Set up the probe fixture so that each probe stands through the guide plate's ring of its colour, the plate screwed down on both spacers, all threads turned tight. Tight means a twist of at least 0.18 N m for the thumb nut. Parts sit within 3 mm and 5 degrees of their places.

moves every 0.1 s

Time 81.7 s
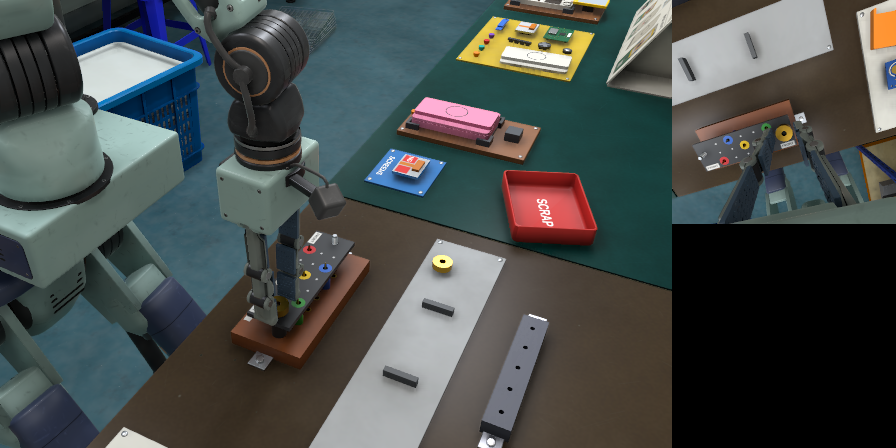C537 R483632394500600500451500413034e429496414

R500500500500525500500
R500500500500540500500
R500500500500551500500
R500500500499555500500
R500500500499555500500
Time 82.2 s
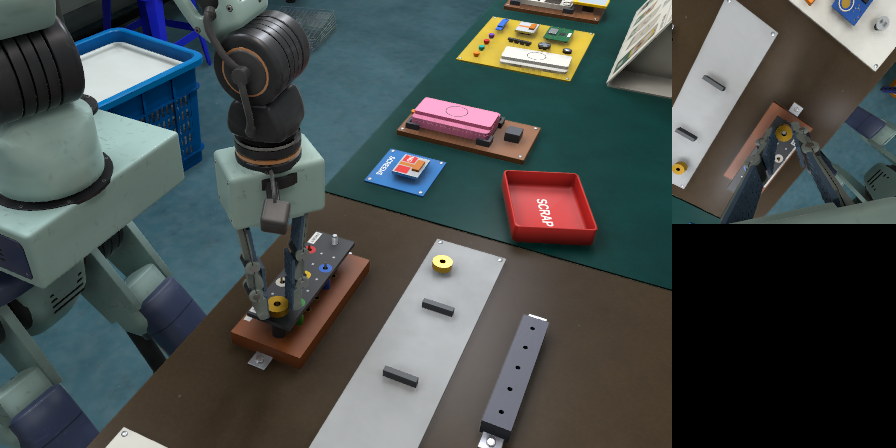C537 R483632394500600500405500470025e430496416

R500500500500556500500
R500500500500555500500
R500500501500556500500
R500500501500556500500
R501500501500555500500
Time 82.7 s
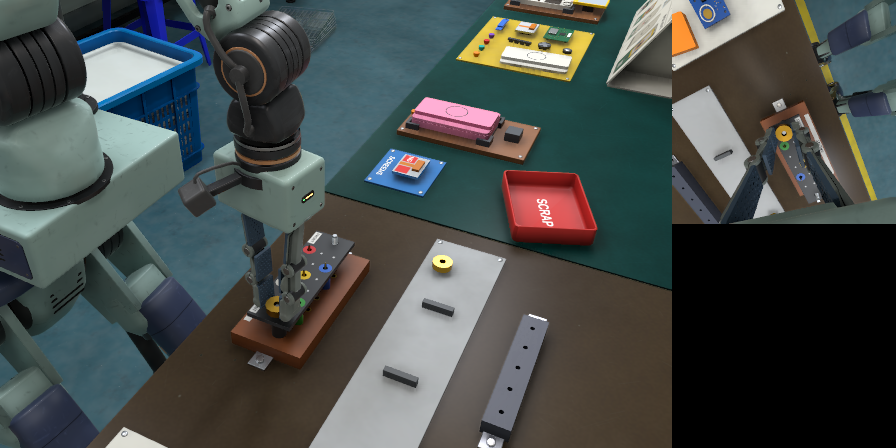C537 R483632394500600500426500567025e432496418

R501500501500555500500
R501500500499555500500
R501500500499556500500
R501500500499555499500
R501500500499556499500
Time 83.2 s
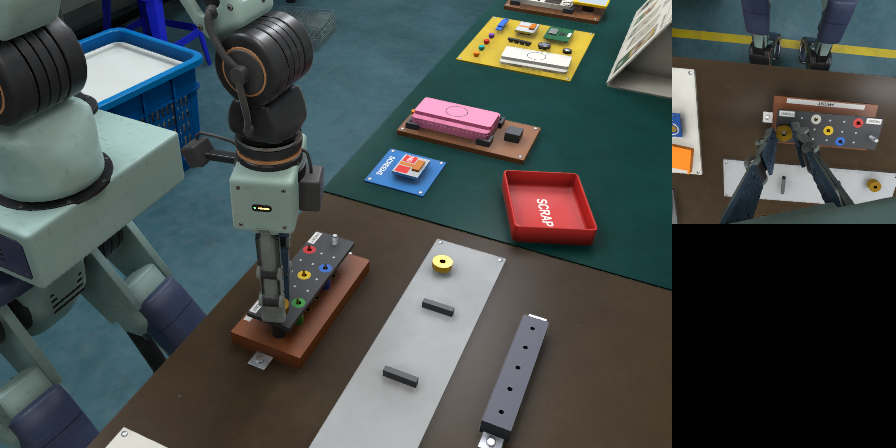C537 R483632394500600500521500598025e433496420

R501500500499555499500
R501500500499556500500
R501500500499555500500
R501500500499556500500
R501500500499556500500
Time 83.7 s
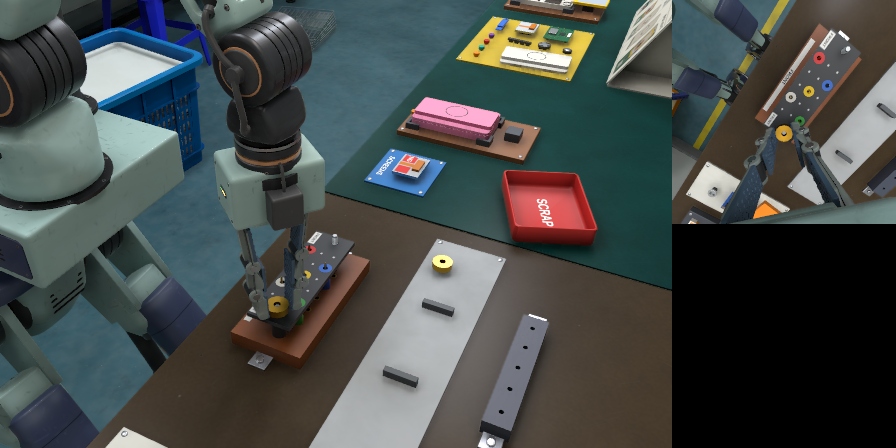C537 R483632394500600501595500531025e434496422

R501500499499554500500
R501500499499555500500
R501500499499555500500
R501500499499555500500
R500500499499556500500
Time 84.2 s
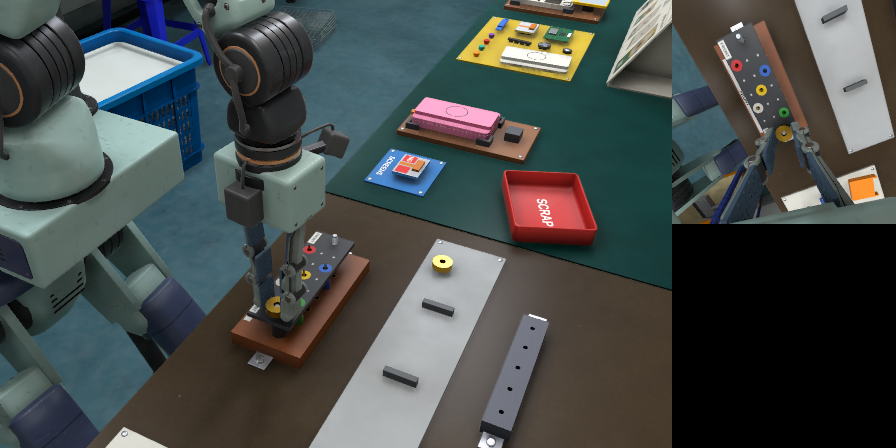C537 R483632394500600500576500435025e435496425

R500500499499555500500
R500500499499555500500
R500500499499556500500
R500500499499554499500
R500500500499545500500
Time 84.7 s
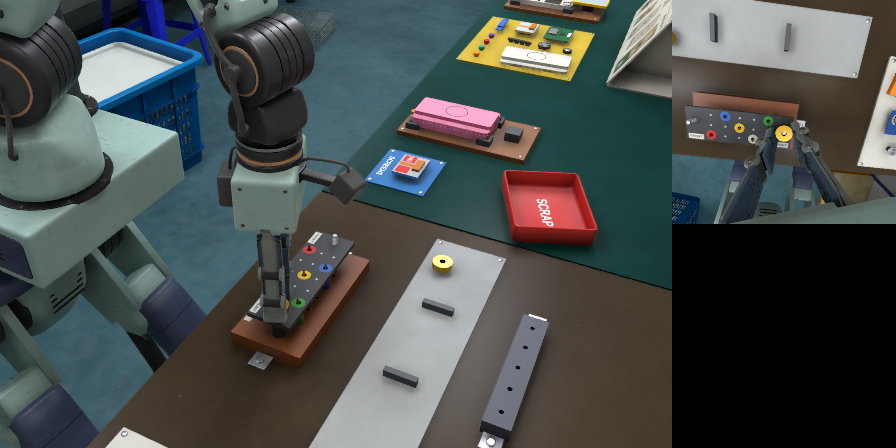C537 R484632394500600501483501401025e437496427

R500500500499534500500
R500500500499518500500
R500500500499506500500
hold
hold
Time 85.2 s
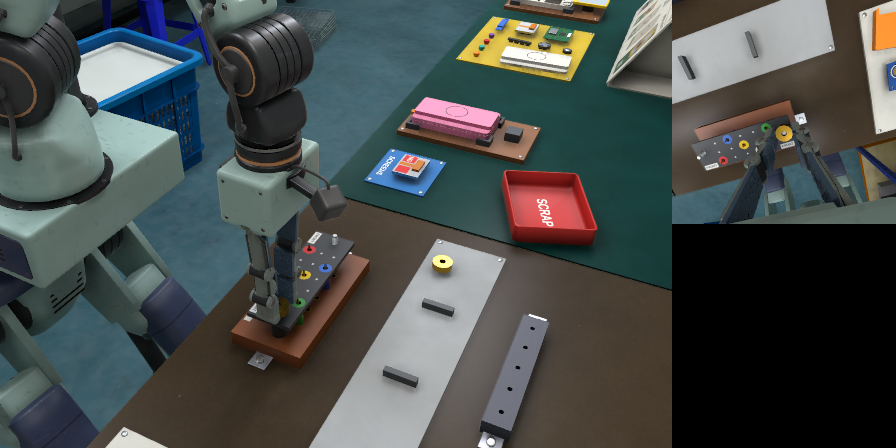C537 R483632394500600501452501412025e437496428

R500499500499498500510
R500499500499495500509
R500499500499485500500
R500500500500474500500
R500500500500461501500
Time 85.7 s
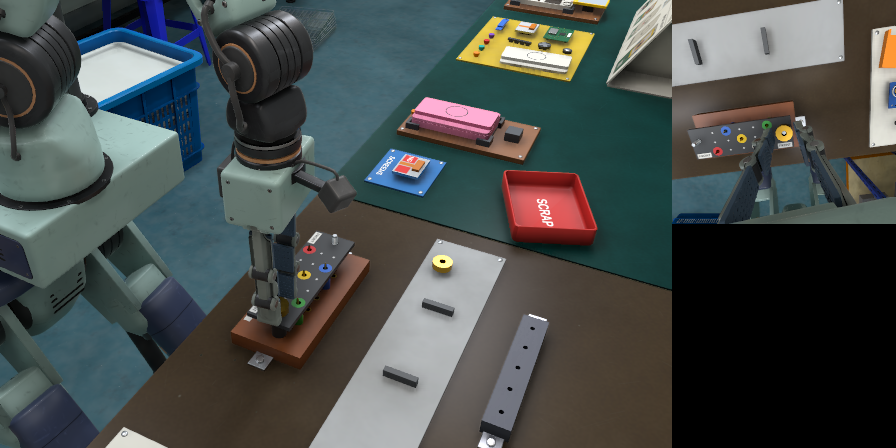C537 R484632394500600500473500404034e437496428

R500500500500450501500
R500500500500445500500
R500500500501445500500
R500500500501445500500
R500500500500445500500
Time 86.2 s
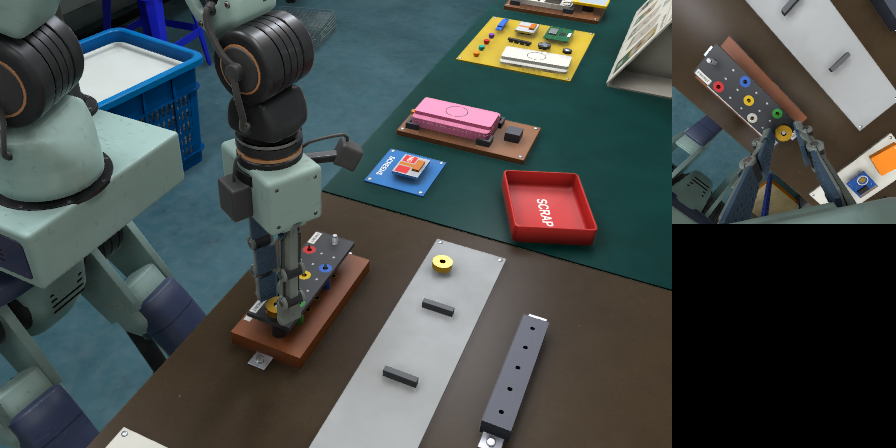C537 R484632394500600500565500424034e435496425

R500500500500446500500
R500500500500445500500
R500500500500445501500
R500500500500446501500
R501500500501446500500
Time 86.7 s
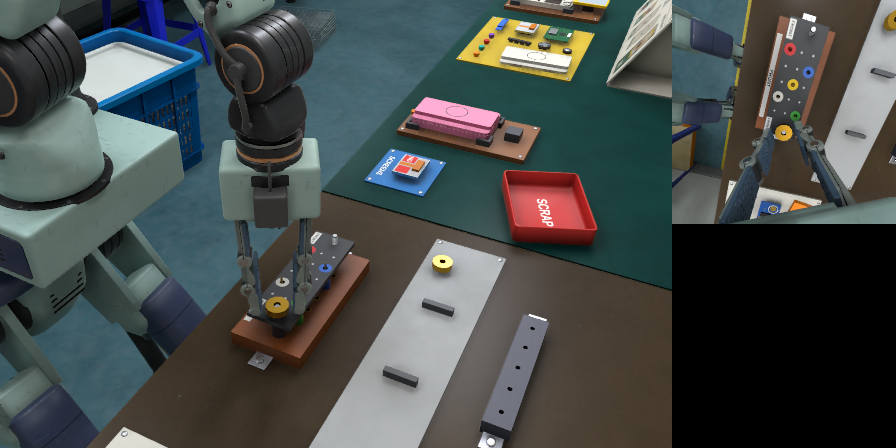C537 R483632394500600499599500517034e434496423

R500500500501445500500
R500500500500445500500
R500500500500445500500
R500500500500445501500
R500500500500446501500
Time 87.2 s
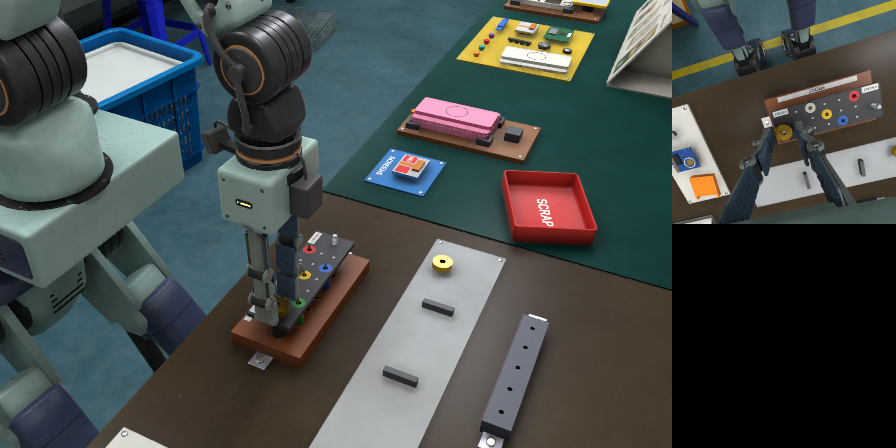C537 R484632394500600500536500593034e433495421

R500500500501445500500
R499500500501445500500
R499500500500446500500
R500500500500445500500
R500500500500446500500
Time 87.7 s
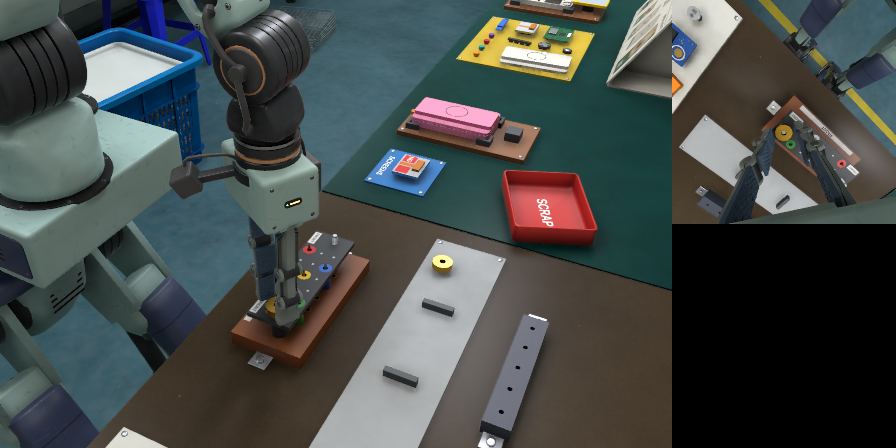C537 R483632394500600500439500579034e432495419

R500500500500445500500
R500500500500445501500
R500500500500445501500
R500500500501445500500
R500500500501445500500
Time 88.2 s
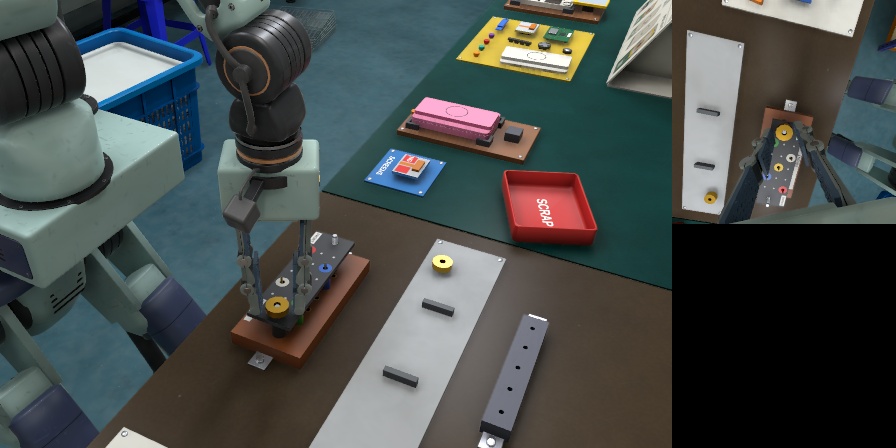C537 R483632394500600500401500488034e431496416

R500500500500445500500
R500500500500447500500
R500500500500456500500
R500501500500467500500
R500501500500479500500
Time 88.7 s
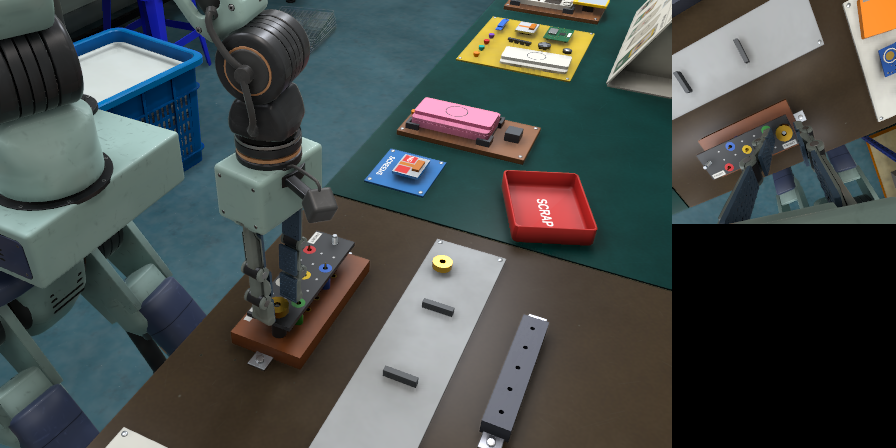C537 R483632394500600500445500416034e430496414

R500501500500492500466
R500500500500510500500
R500500500500526500500
R500500500500540500500
R500500500500550500500
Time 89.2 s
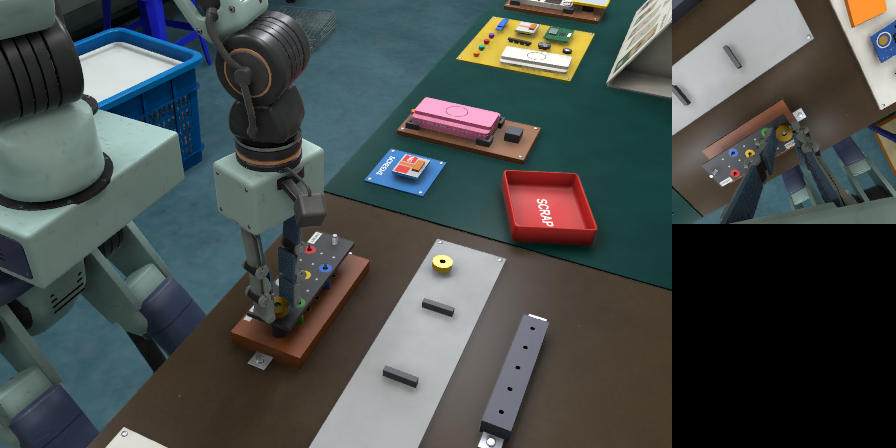C537 R483632394500600500424500435025e430496415

R500500500500555500500
R500500500500556500500
R500500500499555500500
R500500500499555500500
R500500500500556500500
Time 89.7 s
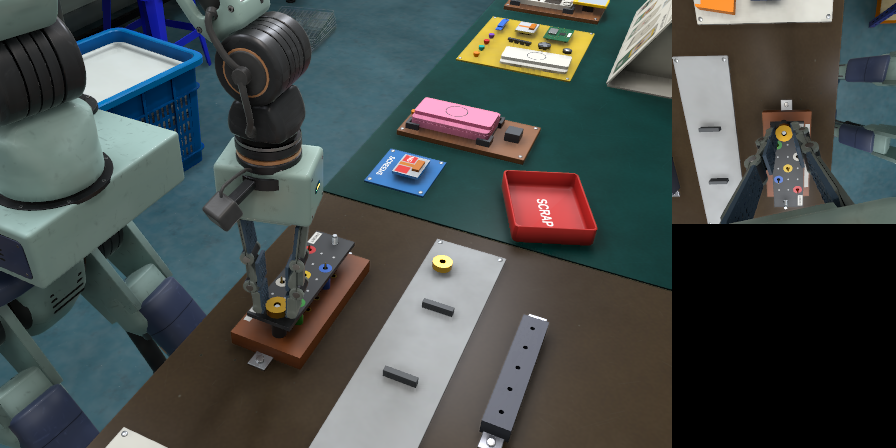C537 R483632394500600500405500531025e432496417

R500500500500556500500
R500500500499555500500
R500500500499555500500
R500500500499555499500
R500500500499556499500
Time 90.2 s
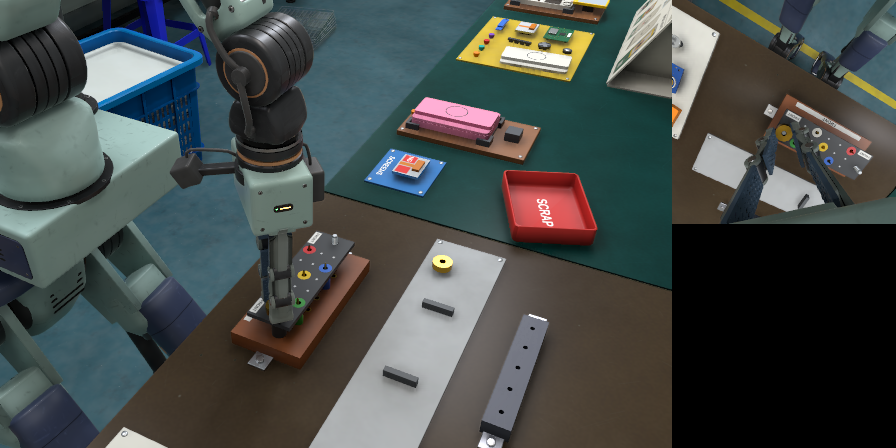C537 R483632394499600500479500598025e433496419

R501500500499555499500
R501500500499556499500
R501500500499555500500
R501500500499555500500
R501500500499556500500
